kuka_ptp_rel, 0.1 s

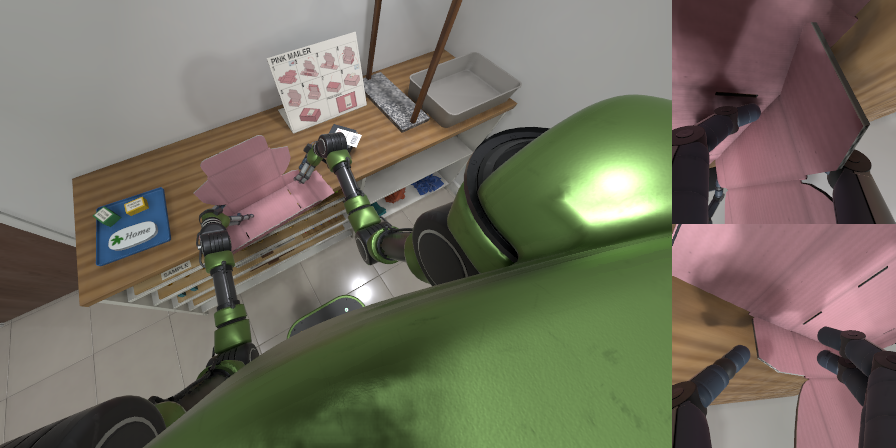R joints 7 17 88 14 -64 -140, 661 -184 864, 17 60 -78, -84 51 20, 60, tips 0 -39 146, 12 37 147, -12 37 147. L joints -8 1 93 -23 -24 -112, 652 114 835, 60 -42 -68, 76 56 33, 43, tips 0 9 148, 12 -29 147, -12 -73 148. Torso joints 609. Base. Camera 85 -30 1594, 38 -21 -90, -48 -87 0

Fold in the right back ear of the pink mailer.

R: PTP_REL {A1 0.04, A2 -0.02, A3 -0.06, A4 0.04, A5 0.07, A6 -0.06}
R: GRIP(59.6)
L: GRIP(40.1)
